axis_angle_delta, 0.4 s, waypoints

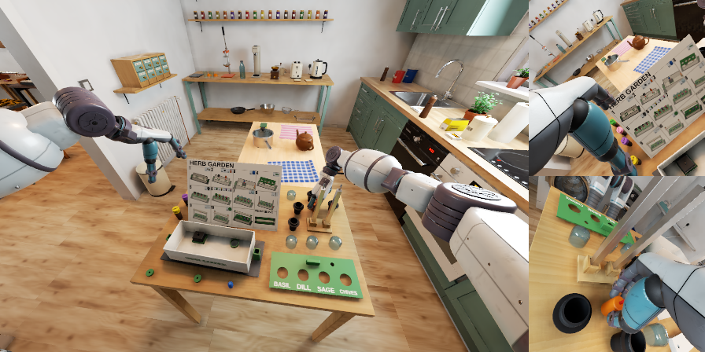R 753 -170 43, 7 10 -99, -84 54 0, 25, tips 21 33 153, 34 78 155, 9 77 154. L 603 400 347, 0 0 -100, -98 20 0, 119, tips 22 14 152, 30 -130 154, 6 -130 154. Base. Camera 162 10 713, 75 9 -65, 12 -99 0

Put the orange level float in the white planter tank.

right position: 0.0 0.0 0.9; gripper: 0.7; thumb: 0.2 1.4 -0.3; index: -0.1 -0.3 -0.2; middle: 0.0 -0.6 -0.2
left position: 0.0 0.0 0.0
base: 0.0 0.0 0.0
